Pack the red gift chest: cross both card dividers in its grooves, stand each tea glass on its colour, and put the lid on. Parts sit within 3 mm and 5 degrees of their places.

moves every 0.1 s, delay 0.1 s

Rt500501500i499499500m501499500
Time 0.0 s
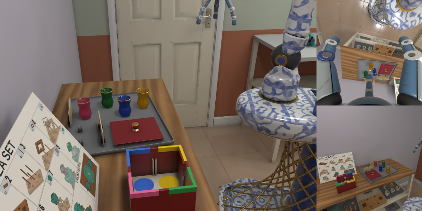C527 R563556563501600500486500401142t500418647i571541647m429541647e634503526

Rt500504500i494497501m506497501
Rt500522506i478487506m522487506
Rt500534507i477487505m523487505
Rt500534505i477487503m523487503
Rt500528501i477487500m523487500
Rt500519498i477487498m523487498
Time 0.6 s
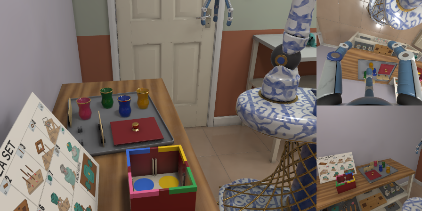C527 R563556563501600500486500401082t500455654i544526652m456526652e634503526

Rt500514497i479487497m521487497
Rt500512495i481489496m519489496
Rt500510495i485491496m515491496
hold
hold
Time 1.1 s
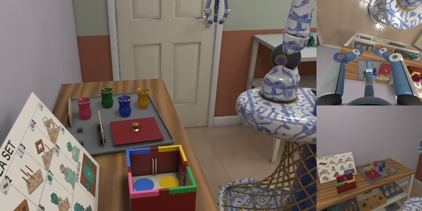C527 R563556563501600500486500401022t500477648i515508648m485508648e634503526

B501500501
B505502504
B513506511
B523511519
B531515526
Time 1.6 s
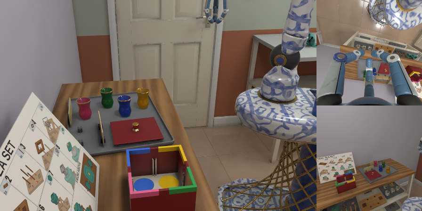C527 R561556562500600500488500401017t500479647i512507647m488507647e632503525

B537518531
B542521535
B545522538
B546523539
B545522538
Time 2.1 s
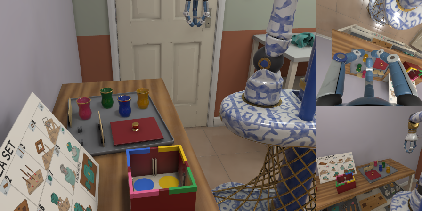C527 R537556545500600500499500400017t500479647i512507647m488507647e612503517

B543521536
B538519533
B532516527
B525512520
B516507513
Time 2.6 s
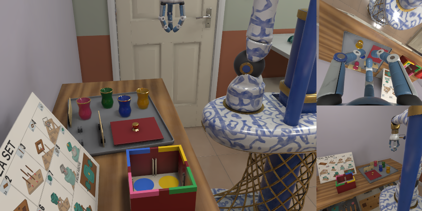C527 R512556522501600500512500401017t500479647i512507647m488507647e589503503

hold
hold
hold
hold
hold
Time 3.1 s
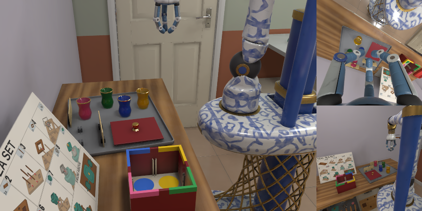C527 R510556519501600500514500401017t500479647i512507647m488507647e588503502

hold
R500499500
R500495500e500495500
R500487500e500487500
R500479500e500480500
R500474500e499478500
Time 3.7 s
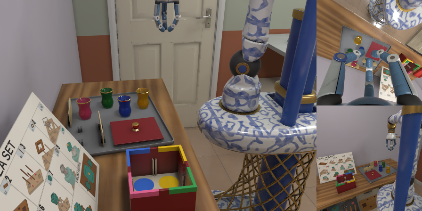C527 R510554519501600500514500401017t500479647i512507647m488507647e588500502

R500474500e499478500
R500476500e500478500
R500482500e500478500
R500490500e501483500
hold
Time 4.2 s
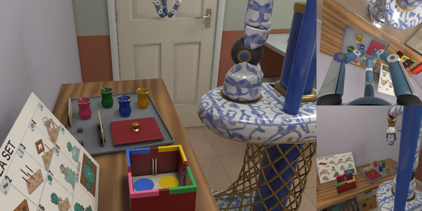C527 R510541519501600500514500401017t500479647i512507647m488507647e588487502

hold
hold
hold
R495505496500502500500
R489513491500505500500
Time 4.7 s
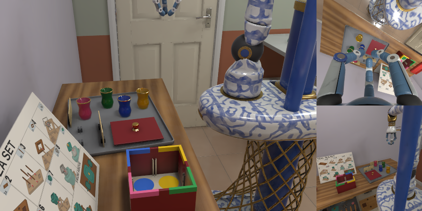C527 R509541519500600500514500401017t500479647i512507647m488507647e588487502

R481523484500510500500
R475531478500514500500
R469539473500519500500
R466544469500524501500
R464546467500527501500
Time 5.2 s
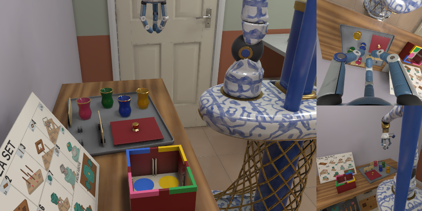C527 R496558507501600501484501401016t500479647i512507647m488507647e575487506

R463546467499529501500
R463547467499530501500
R463547467500531501500
R463547467500532501500
R463548467500531501500
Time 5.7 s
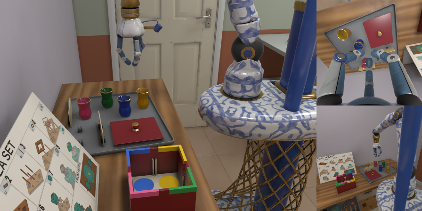C527 R479580491502600501440502420016t500479647i512507647m488507647e555491509

R463547467500530502500
R463547467500528502500
R464545468500526502500
R466543471500522501500
R471537476499517501500
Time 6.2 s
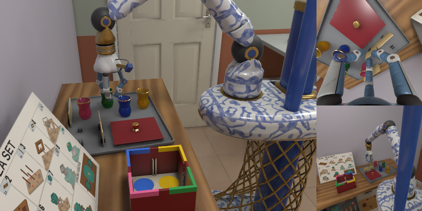C527 R460604474502600501409502459016t500479647i512507647m488507647e529505503

R478529481499512502500
R485519487500507502500
R490511492
R495505496
hold
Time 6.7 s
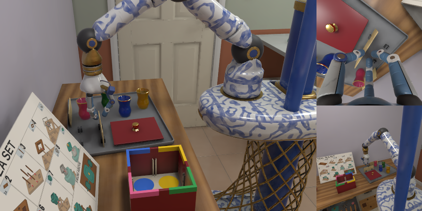C527 R451616467501600501404501473016t500479647i512507647m488507647e518517495

hold
hold
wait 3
R501505501
R501510501
R501514502499501500500
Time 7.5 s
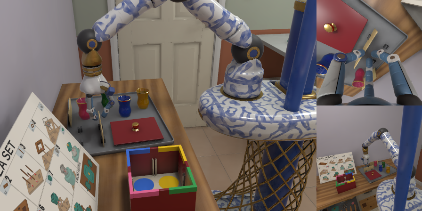C527 R451617467500600500404500473016t500479647i512507647m488507647e518518495

R501516502
R502516502
R501515500
R502512500
R502508501
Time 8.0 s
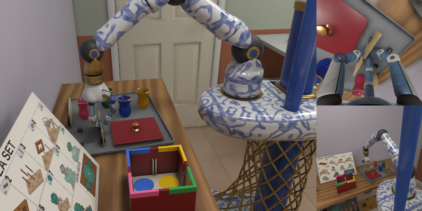C527 R452625467500600500404500474016t500479647i512507647m488507647e515520495

R502504501
hold
hold
hold
Rt500506500i496498500m504498500
hold
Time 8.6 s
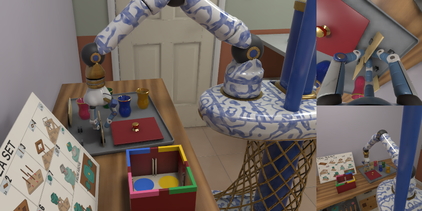C527 R452627467500600500404500474015t500480647i511506647m489506647e515521495

Rt500506500i495498500m505498500
Rt500506500i495497500m505497500
Rt500506500i495497500m505497500
Rt500506500
Rt500509495i488493492m512493492
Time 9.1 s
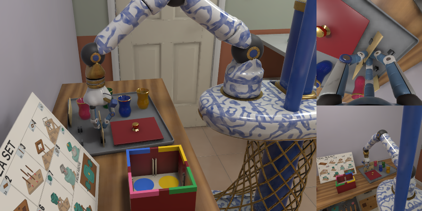C527 R452627467500600500404500474003t500488648i507504648m493504648e515521495

Rt500518488i476486480m524486480
Rt500525482i469482470m531482470
hold
Ri470483472m530483472
hold
hold
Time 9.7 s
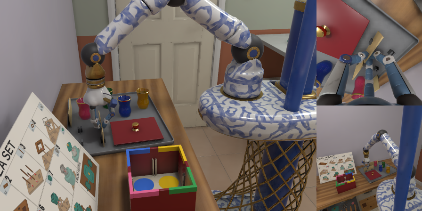C527 R452627467500600500404500474000t500490646i505503646m495503646e515521495

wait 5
R500495500
R500489500
R500480500
R501473498
R509468487
R518466473500499500500
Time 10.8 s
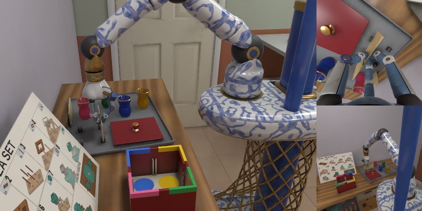C527 R452620467500600500404500474000t500490646i505503646m495503646e518518496

R526468462500498500500
R529472458500498499500
R530474456500498499500
R531477455500497500500
R533481453500497500500
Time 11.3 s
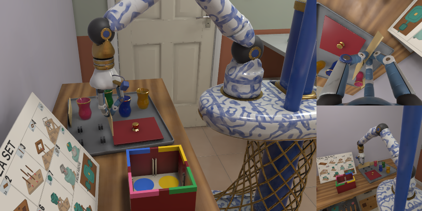C527 R467603447500600500404500471000t500490646i505503646m495503646e530508487

R533485452500497499500
R533490451500497499500
R533494451500497500500e508501482
R534497451500497500500
R534499451499497500500
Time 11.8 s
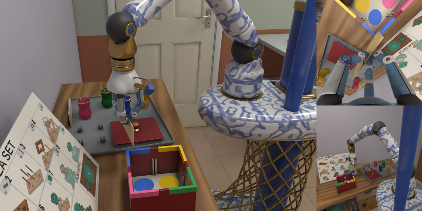C527 R483597424500600500406500466000t500490646i505503646m495503646e535507479

R533503451499497500500
R532505454
R528505461500498499500
R522504468
R515503477
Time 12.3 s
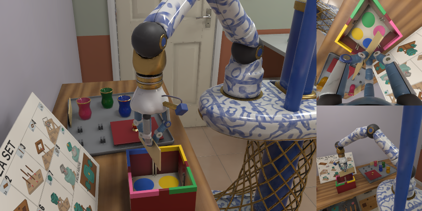C527 R499598400500600500408500462000t500490646i505503646m495503646e538511467

R510502486
R505501494
hold
R500500500
hold
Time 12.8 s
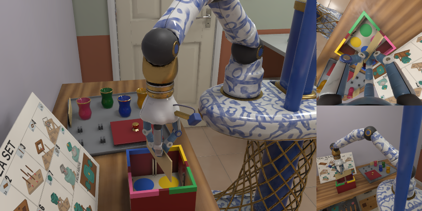C527 R504599393501600500408501461000t500490646i505503646m495503646e539513462

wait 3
R500501501
R501503503501500501500
R501504503
R501506501
R500509500
R500511500500501500500
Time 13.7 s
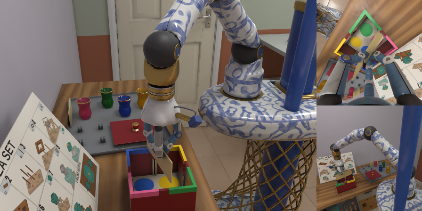C527 R504602394500600501408500461000t500490646i505503646m495503646e539514462

R499511500500506500500
R498511500500511500500
R497511499500514500500
R497511500500514500500
R498509500500511500500
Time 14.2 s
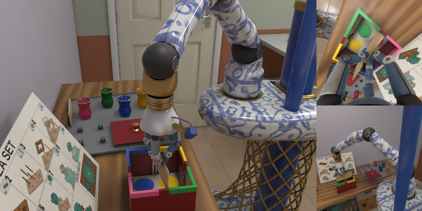C527 R503608394500600501403500476000t500490646i505503646m495503646e539516460

R499507500500506500500
hold
R500501500499501500500
hold
R500499500500500500500
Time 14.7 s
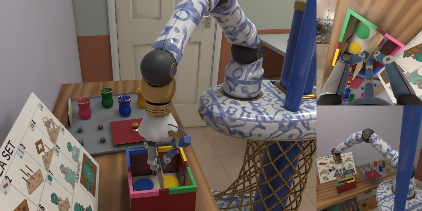C527 R503610394500600501401500484000t500490646i505503646m495503646e538517459

hold
R500500500
hold
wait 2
R500501501
R501503501
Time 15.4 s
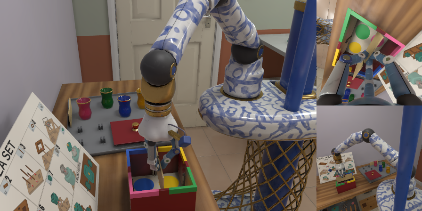C527 R503610394500600501401500484000t500490646i505503646m495503646e538517459

R501505501
R500507500
R500509500
R500512500
R500514500
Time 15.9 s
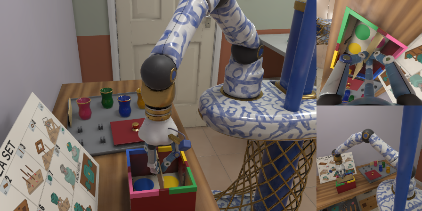C527 R503614394500600501401500485000t500490646i505503646m495503646e538518458

R500516500
R500517500
R500517501
R500514501
R500511501
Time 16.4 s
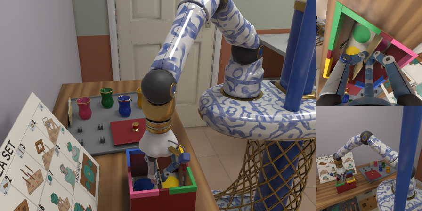C527 R503623394500600501401500484000t500490646i505503646m495503646e536521456

R500509500
R500507500
R500505500
R500503500
R500502500
